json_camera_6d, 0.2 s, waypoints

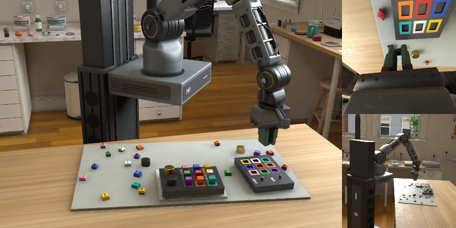R 280 74 1179, -1 92 39, -95 12 -29, 14. Base. Camera 1392, 1 -92 -38
{"arm": {"position": [0.280, 0.074, 1.179], "rotation": [0.314, 0.371, -0.874, -0.949, 0.116, -0.292], "gripper": 0.014}, "base": [0.000, 0.000, 0.000]}

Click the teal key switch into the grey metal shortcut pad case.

{"arm": {"position": [0.275, 0.091, 1.154], "rotation": [0.230, 0.378, -0.897, -0.973, 0.077, -0.217], "gripper": 0.000}, "base": [0.000, 0.000, 0.000]}
